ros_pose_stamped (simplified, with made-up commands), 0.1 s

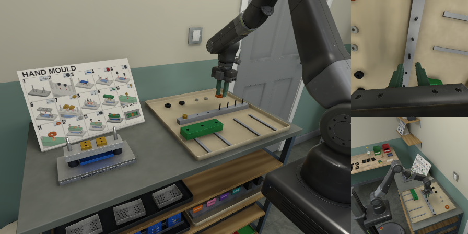R 621 -65 116, -1 1 -100, -97 -26 0, 26. Base. Camera -113 575 499, 77 -42 -48, -46 -89 3
pose: {position: {x: 0.6211, y: -0.0649, z: 0.1163}, orientation: {x: -0.793, y: 0.610, z: 0.005, w: 0.002}}
gripper: {position: 0.0258}
base: {forward: 0.0000, left: 0.0000, turn_left: 0.000}

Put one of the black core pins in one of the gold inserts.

pose: {position: {x: 0.6213, y: -0.0679, z: 0.0998}, orientation: {x: -0.793, y: 0.610, z: 0.002, w: 0.001}}
base: {forward: -0.0001, left: 0.0000, turn_left: 0.000}
